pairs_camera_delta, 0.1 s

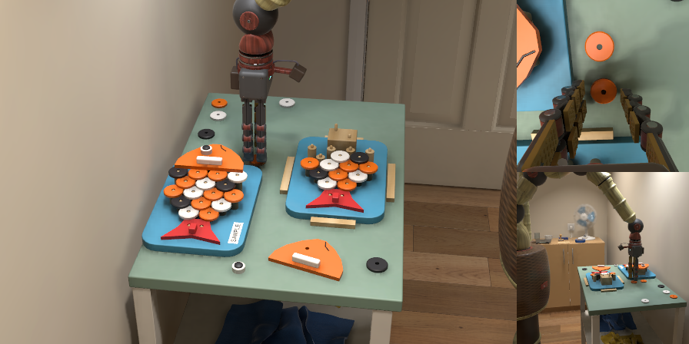R -2 -54 1638, 1 84 55, 15 -54 83, 43. Base. Camera 1669, -2 -84 -55

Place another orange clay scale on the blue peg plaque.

position x=+0 y=+2 z=+2 | base forward=+0 left=+0 turn_left=+0.0
